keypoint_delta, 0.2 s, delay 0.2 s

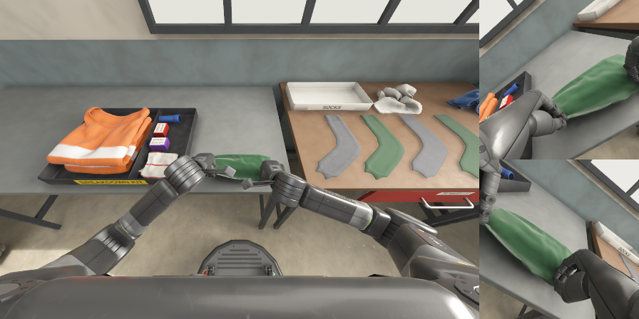R 92 549 296, -8 99 11, 0 -11 99, 0, tips 15 44 121, 21 57 125, 4 56 123, -13 54 122, -28 56 110. L -101 516 298, 6 100 3, 0 3 -100, 0, tips 16 -44 125, 23 -55 127, 4 -44 124, -13 -47 121, -28 -49 109. Base. Head 0 52. Camera 562, 0 82 58, 100 0 0

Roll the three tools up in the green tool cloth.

R500501499500502492500500507t499491503i500502501m500503502r500501500l500501500 L500498500500501495500501504t506453470i495531484m502511493r500500500l500500500 B500500500
